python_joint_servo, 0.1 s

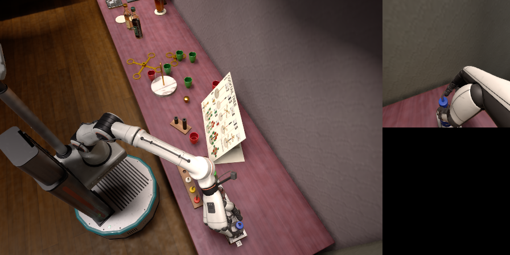R joints 74 36 63 -58 52 101, 212 -850 183, 30 -57 -76, -88 -47 0, 20, tips 22 37 177, 21 96 178, 9 62 97, -14 58 87, -31 57 78. Torso joints 403. Base. Camera -49 -840 1235, 40 35 -85, 65 -76 -1
arm.servo_j([1.283, 0.629, 1.100, -1.010, 0.904, 1.768])
arm.gripper.move(0.020)
arm.move_thumb(0.022, 0.037, 0.177)
arm.move_index(0.021, 0.096, 0.178)
arm.move_middle(0.009, 0.062, 0.097)
arm.move_ring(-0.014, 0.058, 0.087)
arm.move_little(-0.031, 0.057, 0.078)
torso.move(0.403)
base.move(0.000, 0.000, 0.000)

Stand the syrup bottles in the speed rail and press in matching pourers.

arm.servo_j([1.285, 0.605, 1.123, -1.008, 0.904, 1.765])
arm.gripper.move(0.023)
arm.move_thumb(0.022, 0.036, 0.176)
arm.move_index(0.021, 0.097, 0.178)
arm.move_middle(0.009, 0.062, 0.103)
arm.move_ring(-0.014, 0.058, 0.090)
arm.move_little(-0.030, 0.055, 0.082)
